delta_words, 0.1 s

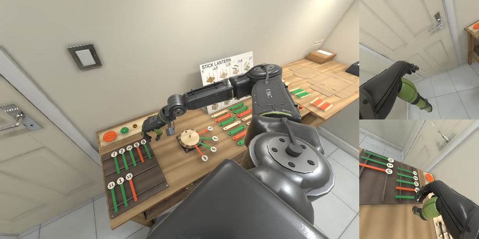R -122 518 348, -4 100 -1, -100 -4 0, 18, tips 15 30 125, 24 63 125, 6 63 125, -10 40 66, -22 39 59. L -571 262 -174, 0 100 0, 66 0 -75, 96, tips 15 12 123, 21 -106 124, 4 -106 125, -13 -107 122, -28 -104 102. Base. Head -41 48. Camera 606, 0 74 67, 100 0 0

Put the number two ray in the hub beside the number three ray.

R left 63 down 3 near 22 ccw 12 open 1i500500500m500500500r500500500l500500500 L right 0 tipaway 0 B500500500
